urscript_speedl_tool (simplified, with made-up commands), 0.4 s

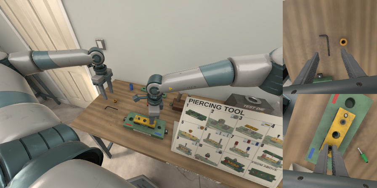R 59 484 307, 0 100 0, 4 0 100, 10. L -223 428 476, 0 100 0, 32 0 95, 60. Base. Head 31 41. Camera 1419, 0 66 75, 100 0 0

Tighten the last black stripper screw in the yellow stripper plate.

right: speedl(in_tool([0.000, 0.002, 0.000, 0.00, 0.00, 0.01]), a=5)
right: rq_move(204)
left: speedl(in_tool([0.000, 0.000, 0.000, 0.00, 0.00, 0.00]), a=5)
left: rq_move(136)
set_base([0.000, 0.000, 0.000])
set_head([0.00, 0.00])
